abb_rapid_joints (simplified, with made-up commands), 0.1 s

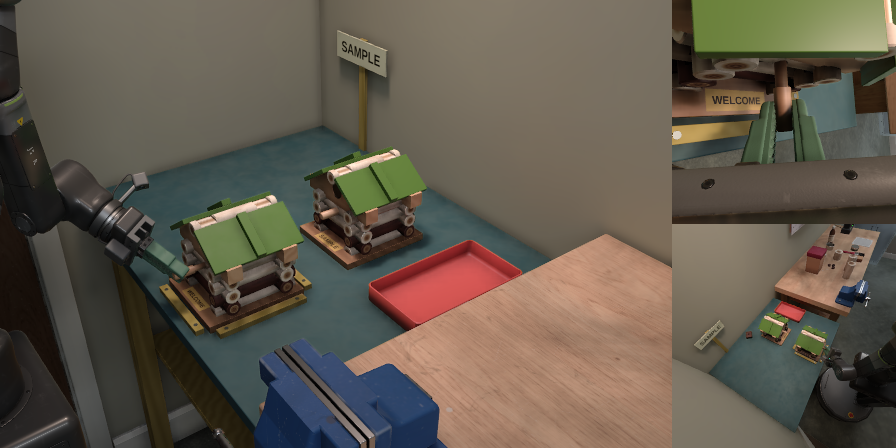R joints -35 39 135 -84 56 105, 399 6 77, 46 -69 -56, -4 -64 76, 13. Torso joints 447. Base. Camera 26 -891 743, 52 67 -52, 79 -62 -1
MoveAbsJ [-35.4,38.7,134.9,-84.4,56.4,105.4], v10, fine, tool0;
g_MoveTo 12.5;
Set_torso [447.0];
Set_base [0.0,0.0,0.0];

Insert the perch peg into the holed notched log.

MoveAbsJ [-34.5,38.9,134.1,-84.7,56.3,104.4], v40, fine, tool0;
g_MoveTo 0.0;
